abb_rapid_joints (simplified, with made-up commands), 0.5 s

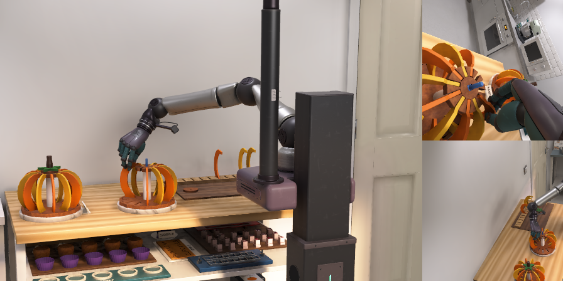R joints -3 73 63 58 -19 61 -104, 557 412 141, 22 25 -94, -71 71 3, 3, tips 15 38 125, 24 56 126, 6 56 126, -10 41 61, -22 40 55. Torso joints 770. Base. Camera -1805 968 637, 93 -34 -17, -34 -94 0
MoveAbsJ [-2.5,72.6,63.5,57.6,-19.0,60.7,-103.9], v10, fine, tool0;
g_MoveTo 3.1;
Set_thumb [15.2,37.5,124.6];
Set_index [23.9,55.7,125.6];
Set_middle [6.0,55.6,125.7];
Set_ring [-9.7,41.2,61.5];
Set_little [-21.7,40.2,55.5];
Set_torso [770.4];
Set_base [0.0,0.0,0.0];

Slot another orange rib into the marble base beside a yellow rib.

MoveAbsJ [-2.4,72.9,63.2,58.3,-19.4,60.2,-104.4], v20, fine, tool0;
g_MoveTo 7.8;
Set_thumb [15.2,34.2,124.6];
Set_index [23.9,58.9,125.7];
Set_middle [6.0,58.8,125.7];
Set_ring [-9.8,40.9,61.8];
Set_little [-21.5,40.2,55.4];
Set_base [-0.2,-0.1,0.0];
